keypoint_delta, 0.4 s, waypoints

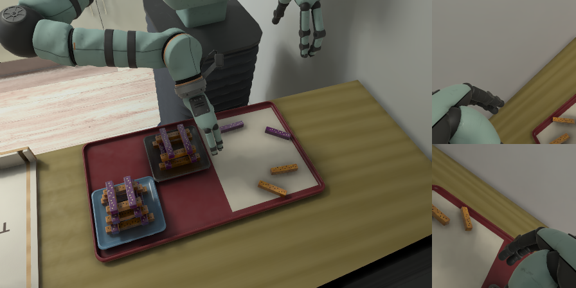R 20 557 433, 21 98 5, 28 -1 -96, 55, tips 13 5 106, 18 70 105, 4 75 105. L 144 312 471, 0 100 0, -42 0 91, 81, tips 13 10 103, 18 -89 104, 3 -89 105. Camera 1497, 4 80 60, 100 -5 0

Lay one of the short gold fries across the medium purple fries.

R609515490459504470445505506t500511498i500492500m500487500 L500500500500500500500500500
